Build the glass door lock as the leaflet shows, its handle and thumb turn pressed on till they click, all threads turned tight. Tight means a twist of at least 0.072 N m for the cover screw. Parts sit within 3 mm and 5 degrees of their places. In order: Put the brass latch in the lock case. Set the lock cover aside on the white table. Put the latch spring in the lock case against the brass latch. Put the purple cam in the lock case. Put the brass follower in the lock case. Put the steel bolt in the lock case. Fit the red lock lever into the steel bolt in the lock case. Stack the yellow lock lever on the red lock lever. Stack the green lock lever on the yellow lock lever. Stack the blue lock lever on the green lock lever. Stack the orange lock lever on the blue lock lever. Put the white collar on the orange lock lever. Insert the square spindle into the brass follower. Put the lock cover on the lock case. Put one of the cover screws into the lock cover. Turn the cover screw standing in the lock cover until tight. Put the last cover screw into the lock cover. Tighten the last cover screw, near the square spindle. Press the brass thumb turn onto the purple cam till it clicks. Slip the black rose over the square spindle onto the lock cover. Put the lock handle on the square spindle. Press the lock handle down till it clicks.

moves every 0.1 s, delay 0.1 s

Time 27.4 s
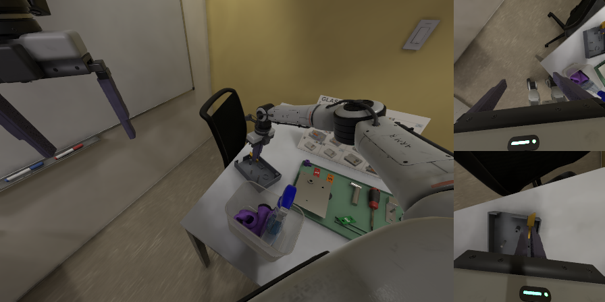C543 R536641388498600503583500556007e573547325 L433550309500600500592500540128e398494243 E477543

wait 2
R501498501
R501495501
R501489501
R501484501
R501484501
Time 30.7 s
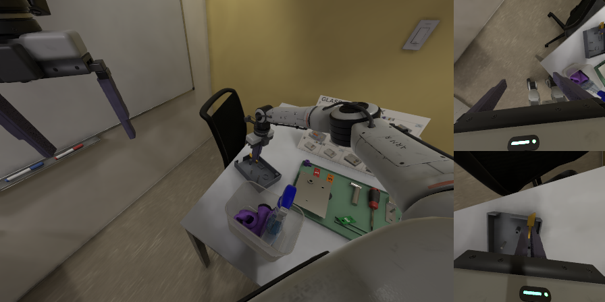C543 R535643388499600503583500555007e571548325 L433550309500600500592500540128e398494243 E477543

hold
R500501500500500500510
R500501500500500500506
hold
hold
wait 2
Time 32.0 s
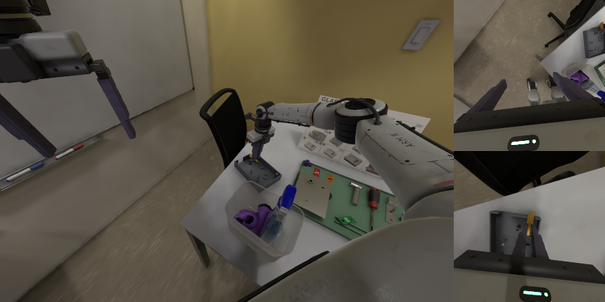C543 R536638388499600503583499556013e574545325 L433550309500600500592500540128e398494243 E477543

R533488479499487500500
R543495473499483500500
R548498470499481500500
R549499470499480499500
R549499470499480499500
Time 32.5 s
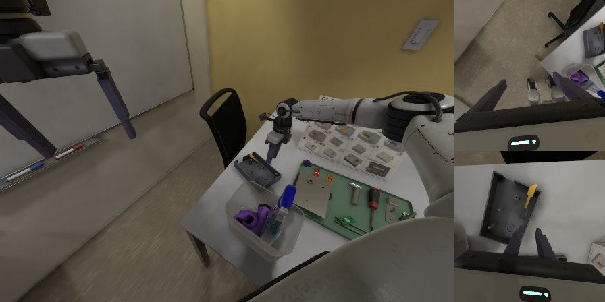C543 R555632376498600502565500576034e596540317 L433550309500600500592500540128e398494243 E477543

R549500469499480499500
R549500469499480499500
R548500470499480499500
R543501473499483499500
R535505478499486499500
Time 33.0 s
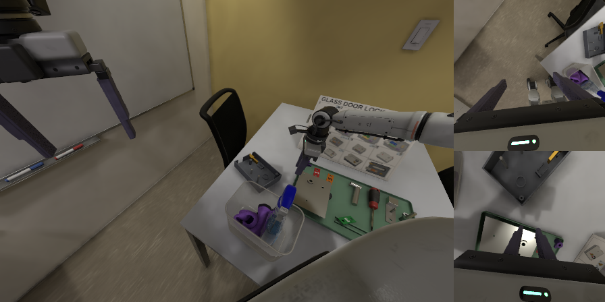C543 R581632360500600501532499595034e618539298 L433550309500600500592500540128e398494243 E477543

R524508485499490499500
R513509492499495499500
R505506498500498500500
hold
hold
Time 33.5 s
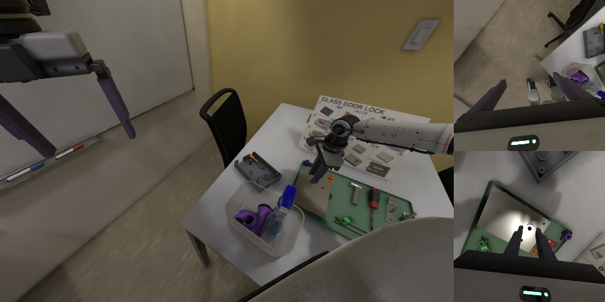C543 R593635353500600500517500599034e623540290 L433550309500600500592500540128e398494243 E477543

hold
R500504500500501500500
R500509500
R500513500500501500500
R500514500500501500500
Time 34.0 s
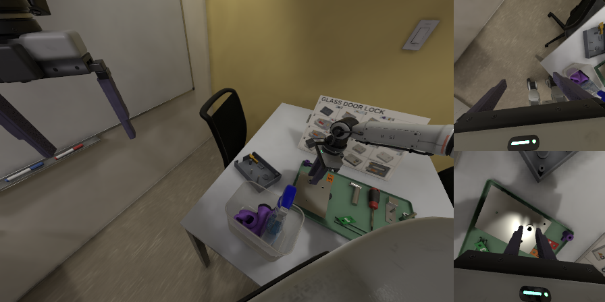C543 R593638353500600500518500598034e623540291 L433550309500600500592500540128e398494243 E477543

R500511500500501500500
R500507500500501500480
R500503500
hold
hold
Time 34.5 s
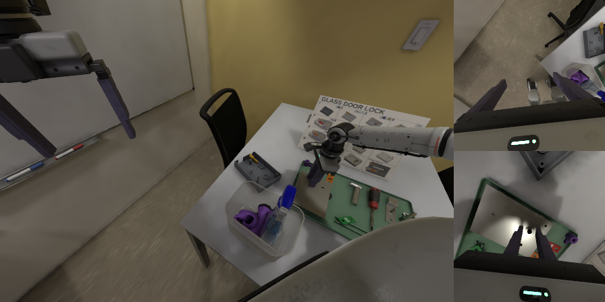C543 R593642353500600500519500598024e622541292 L433550309500600500592500540128e398494243 E477543

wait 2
R500499500
R500494500
R500488501
R499481503500503500500
R497476506499508500500
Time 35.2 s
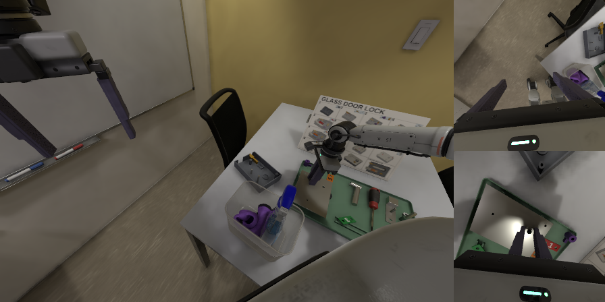C543 R593640353500600501519499598023e623540291 L433550309500600500592500540128e398494243 E477543

R493480513499519500500
R489488520500530500500e488495518 Le500500500
R486495526500539500500
R485497531500543500500
R484500530500545500500
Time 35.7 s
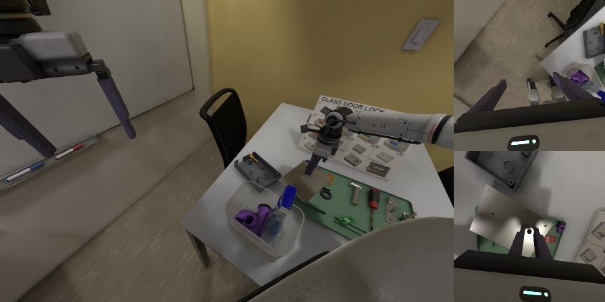C543 R589632362500600500559499581023e618538297 L433550309500600500592500540128e398494243 E477543

R484500531500546500500
R485499531500546500500
R485499531501545500500
R484499531501545500500e470501522
R484500530501545500500e466501523
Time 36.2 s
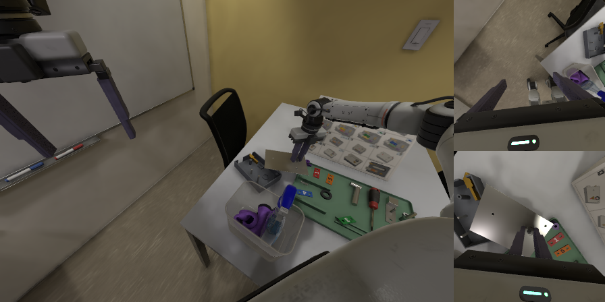C543 R580632378501600500600499508023e604540311 L433550309500600500592500540128e398494243 E477543

R487504527501539500500e467506520
R490510521500531500500
R494517513500519500500
R497523506501509500500
R500524502
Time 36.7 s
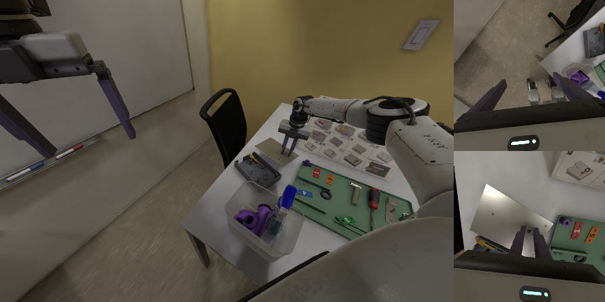C543 R573636391501600499585499447023e586545321 L433550309500600500592500540128e398494243 E477543

R501521501
R500515501
R500509500
R500505500
R500503501
